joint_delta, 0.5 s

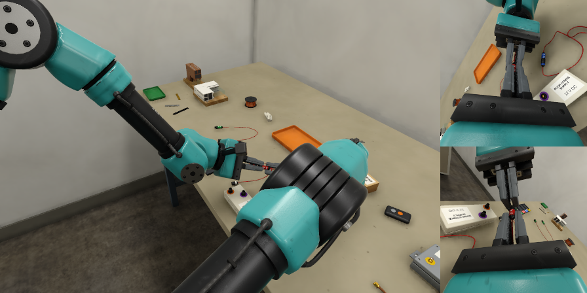R joints 11 68 51 61 101 14, 718 -176 95, -23 97 1, 69 16 71, 9. L joints -27 55 106 -19 -32 120, 687 -148 118, 60 -69 -42, -68 -17 -71, 4. Camera 165 -393 600, 67 45 -59, 54 -84 -4

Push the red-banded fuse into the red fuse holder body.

R497499505500495498491 L504497506492495503512
